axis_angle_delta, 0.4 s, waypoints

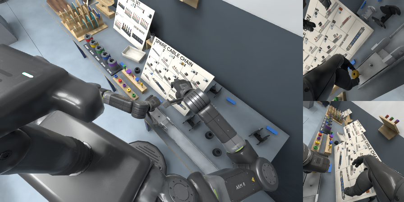R 410 -80 208, 14 11 -98, 76 63 17, 76, tips 15 1 124, 24 92 126, 7 92 125, -10 41 66, -22 39 60. L 349 26 50, 9 25 -96, -94 34 0, 12, tips 15 -27 124, 15 -64 126, 7 -44 65, -10 -43 57, -21 -41 52. Base. Camera 48 -163 817, 39 25 -88, 49 -87 -3

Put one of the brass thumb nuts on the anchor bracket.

right position: 0.0 0.0 0.0; gripper: 7.7; thumb: 0.0 0.0 0.0; index: 0.0 0.0 0.0; middle: 0.0 0.0 0.0; little: 0.0 0.0 0.0
left position: 0.2 0.0 -0.9; rotation: -0.49 -0.87 -0.01 0.6; gripper: 0.0; thumb: 0.0 -0.6 -0.1; index: 0.1 0.7 -0.1; middle: 0.0 0.0 0.0; ring: -0.1 -0.1 -0.1; little: 0.0 0.0 0.0
base: 0.0 0.0 0.0
